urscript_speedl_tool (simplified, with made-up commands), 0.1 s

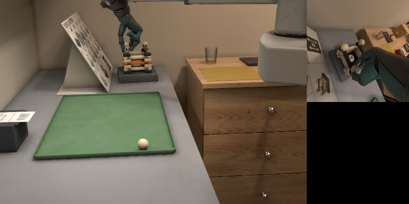R -112 289 1586, -20 97 -14, 77 24 59, 20, tips 16 31 122, 24 66 123, 6 64 123, -8 29 64, -17 31 57. Base. Camera 431, -1 31 95, 100 2 0

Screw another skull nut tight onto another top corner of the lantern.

speedl(in_tool([-0.002, -0.004, 0.002, -0.01, 0.52, 2.19]), a=5)
rq_move(242)
set_thumb([0.000, 0.000, 0.000])
set_index([0.000, 0.000, 0.000])
set_middle([0.000, 0.000, 0.000])
set_ring([0.000, 0.000, 0.000])
set_little([0.000, 0.000, 0.000])
set_base([0.000, 0.000, 0.00])
